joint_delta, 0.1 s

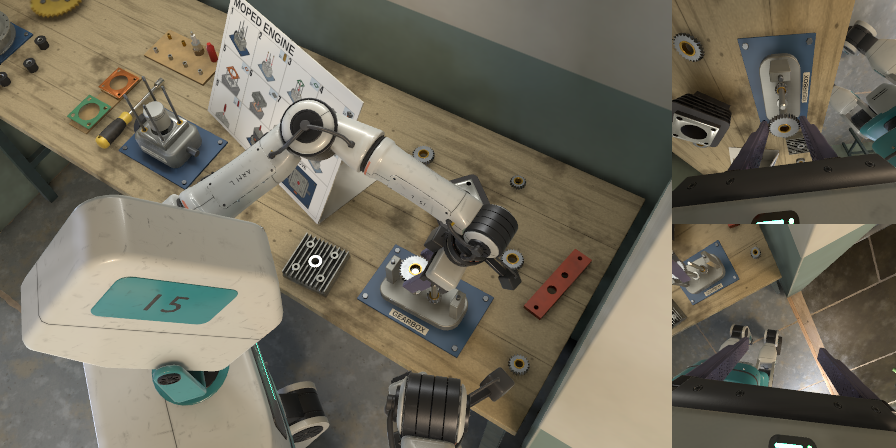R joints -23 134 62 115 -42 96 -121, 311 -205 291, 0 0 -100, 0 -100 0, 128. L joints 111 10 -116 74 -61 102 5, 449 128 112, -27 34 -90, -78 -63 0, 58. Torso joints 276. Base. Camera 231 -358 1202, 9 50 -86, 93 -35 -11

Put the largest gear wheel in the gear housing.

L493500497501495493502490 B500500500
